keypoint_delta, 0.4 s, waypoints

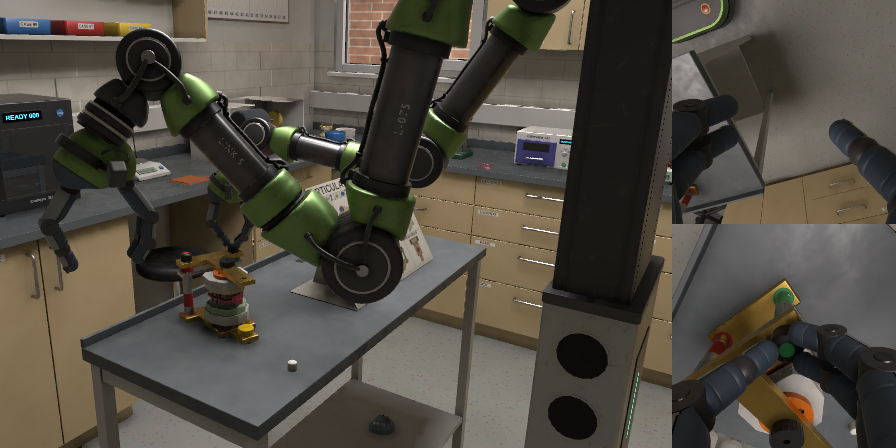R -221 423 1263, 2 100 0, 99 -2 13, 8, tips 0 -12 145, 12 12 147, -12 13 147. L -279 257 697, 0 100 0, -84 0 -54, 60, tips 0 39 145, 12 -38 146, -12 -38 147. Base. Camera 590, 1 29 96, 100 -2 0

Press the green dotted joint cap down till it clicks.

R500494499492501501508500503t500495500i500505500m500505500 L500501501494499497503499501t500500500i500500500m500500500 B500500500
